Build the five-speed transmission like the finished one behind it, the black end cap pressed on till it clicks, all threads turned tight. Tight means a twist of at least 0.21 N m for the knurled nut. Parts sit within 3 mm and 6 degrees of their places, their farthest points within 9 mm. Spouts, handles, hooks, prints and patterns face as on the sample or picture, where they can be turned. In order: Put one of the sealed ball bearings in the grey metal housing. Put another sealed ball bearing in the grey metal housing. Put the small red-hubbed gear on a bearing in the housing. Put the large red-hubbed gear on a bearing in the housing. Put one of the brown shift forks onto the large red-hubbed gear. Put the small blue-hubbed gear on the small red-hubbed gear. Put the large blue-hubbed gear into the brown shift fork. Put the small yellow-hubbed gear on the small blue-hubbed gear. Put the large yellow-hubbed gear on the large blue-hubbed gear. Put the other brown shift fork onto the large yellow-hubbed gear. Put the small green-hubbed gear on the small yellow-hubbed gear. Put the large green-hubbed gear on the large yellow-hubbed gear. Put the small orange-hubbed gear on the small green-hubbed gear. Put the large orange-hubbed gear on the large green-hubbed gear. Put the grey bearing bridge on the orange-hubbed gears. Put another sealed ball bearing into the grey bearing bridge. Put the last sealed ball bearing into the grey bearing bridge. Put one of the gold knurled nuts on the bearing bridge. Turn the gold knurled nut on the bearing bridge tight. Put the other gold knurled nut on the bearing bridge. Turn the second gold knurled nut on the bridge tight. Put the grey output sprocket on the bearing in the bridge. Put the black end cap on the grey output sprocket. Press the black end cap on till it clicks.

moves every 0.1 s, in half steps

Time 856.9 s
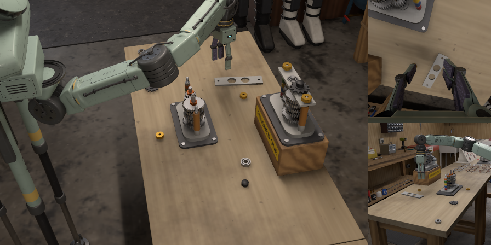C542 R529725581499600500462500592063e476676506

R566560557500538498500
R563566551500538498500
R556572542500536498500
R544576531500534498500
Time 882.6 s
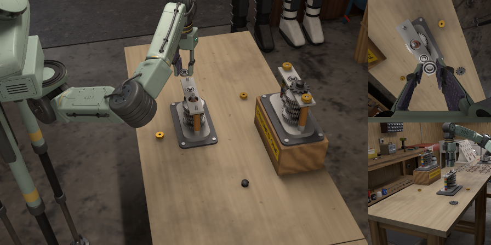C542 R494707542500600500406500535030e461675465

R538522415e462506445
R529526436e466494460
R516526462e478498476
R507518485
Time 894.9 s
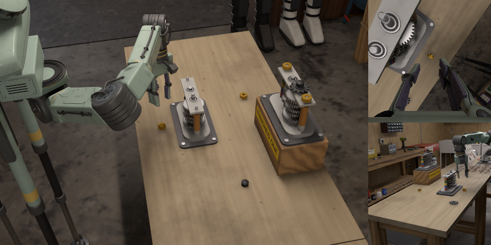C542 R473727535500598483424489436045e453670457

R497516504493538493500
R497516504491536492500e512496516
R498518502491536491500e520512515
R498518502493538491500
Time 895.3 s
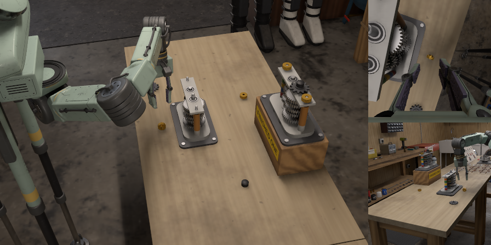C542 R472731536500597477409491460045e456670461

R498518502493536491500
R497520504491536490500e513498518
R498524502491536491500e520516515
R498528502493534491500e518516513
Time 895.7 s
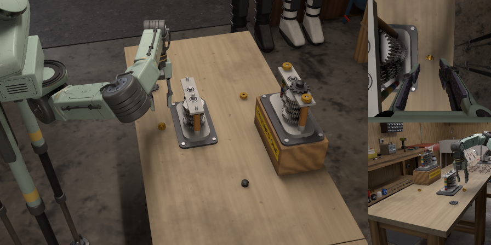C542 R472735536500596471401496486045e459671464

R498532500495524491500
R498534498497514493500
R499530496498506498500
R500522498
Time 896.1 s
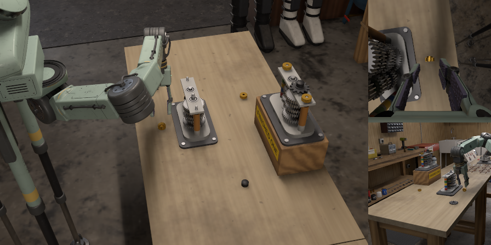C542 R471742536500595469400500499045e461673466

R500510498
hold
hold
hold
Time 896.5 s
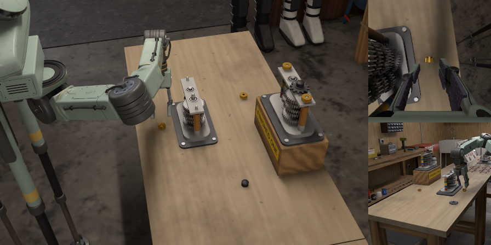C542 R471743535500595469400500499045e461673465

R501514496
R501526492
R500536488502498500500
R500540486e498516488
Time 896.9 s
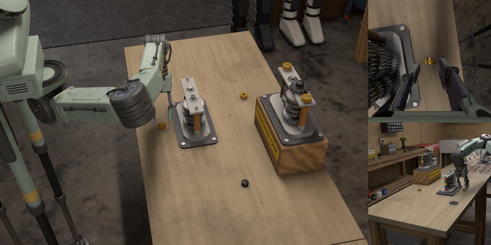C542 R471748534500595469400500498045e461676464

R500534488500498500500
R499524492
R499512496
hold
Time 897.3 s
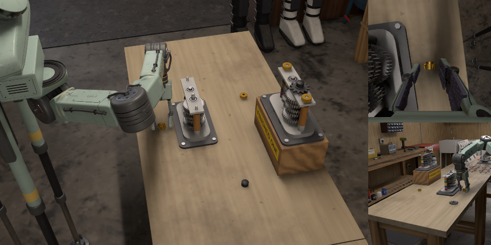C542 R471753532501595469400500498045e461678463

R500502500
R500502500500500500472
hold
hold
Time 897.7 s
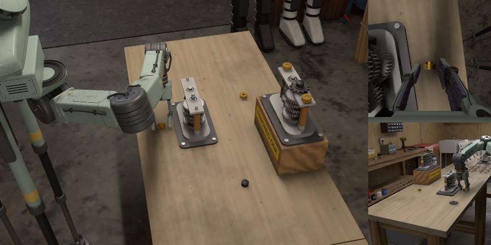C542 R471753532500595469400499498039e461678462

hold
hold
hold
hold
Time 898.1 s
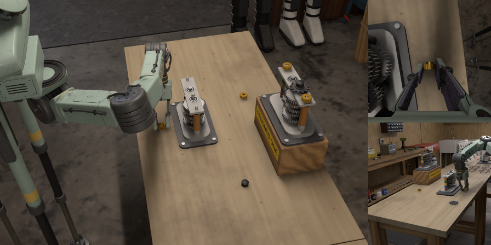C542 R471753532500595469400499498027e461678463

hold
R502500500
R500492498502500498500
R501484496506500499500
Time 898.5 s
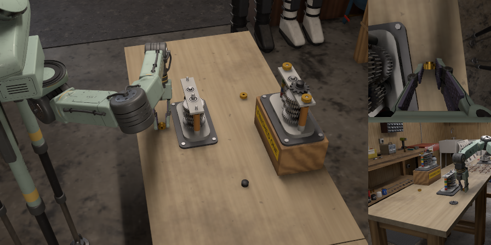C542 R471752532501596470400500498027e461678462

R499484496516500501500
R499488496526500502500
R501492496534500502500
R500494498536500500500e445544426
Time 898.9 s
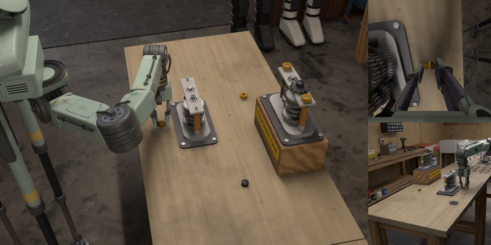C542 R471750531500600490400500498027e453683451

R498496498536500500500
R498496498538500500500
R500498498538500502500
R500498498538500502500e436572445
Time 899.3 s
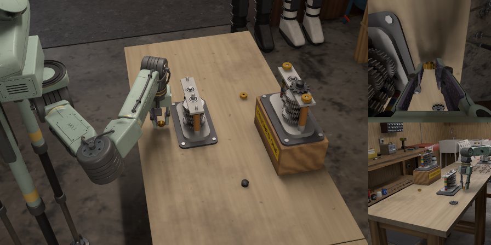C542 R471749531499598518400500498027e441696437

R498500498538500502500
R498500498538500500500
R498500498538500500500
R498498498538500500500e434582479
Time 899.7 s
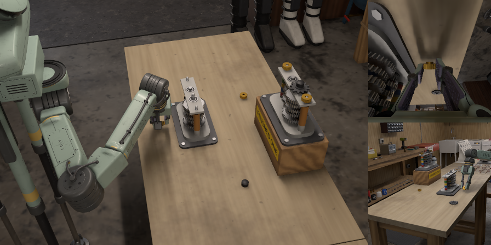C542 R471749530499589545400500498027e427713429

R498500498538500502500
R500500498536500502500
R500502498536500500500
R499504496536500500500e438580508
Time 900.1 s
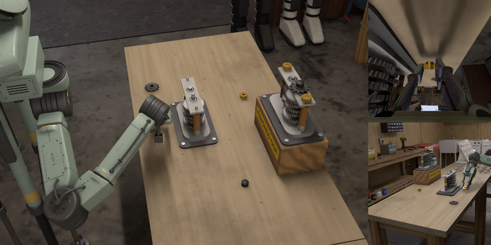C542 R471749530499574567400500498027e413731427

R499506496528500501500
R499508496520500501500
R499512496512500502500
R500514498
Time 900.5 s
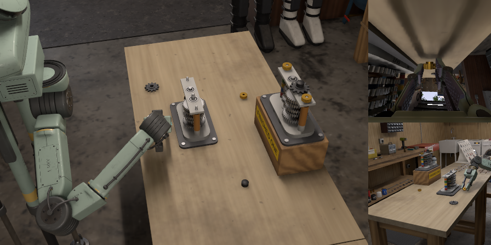C542 R470751529498564577400500498027e405742429

R500510498
hold
R500502500
hold
R500502500500500500517
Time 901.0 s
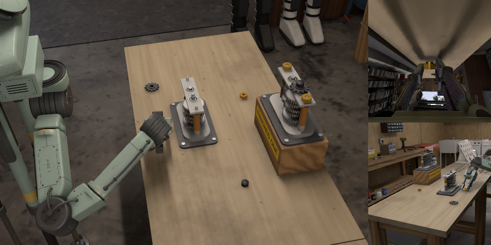C542 R470752529498564577400500498027e404743429

hold
hold
hold
hold
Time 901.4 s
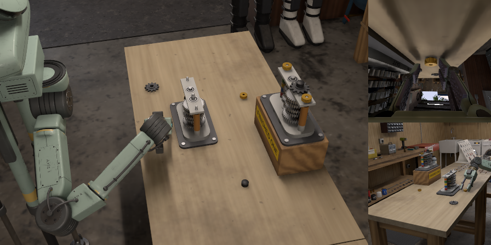C542 R471752529498564577400500498044e404743429

hold
R500498500
R499490496
R500478490498500500500
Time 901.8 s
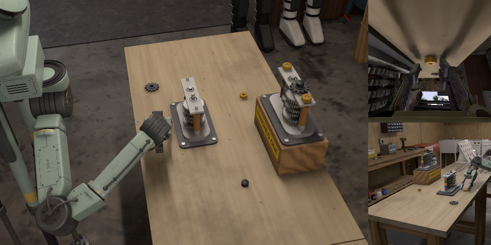C542 R470751528498564577400500498044e404743429

R500468490490500498500
R501466492480498499500
R501474496470498499500e546414481
R500484500466500498500e551404488
